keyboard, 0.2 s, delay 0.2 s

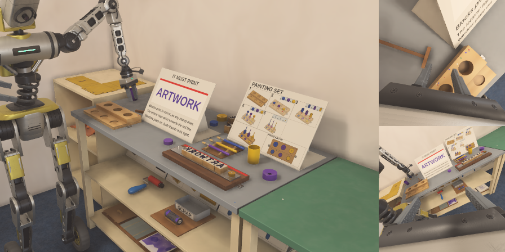R -663 438 1438, 76 38 52, 49 18 -85, 110. L -306 675 2104, 22 97 -10, -39 0 -92, 48. Base. Camera 1579, 0 37 93, 100 0 0

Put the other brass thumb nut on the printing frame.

L> d4 f1 w31 q12 l4
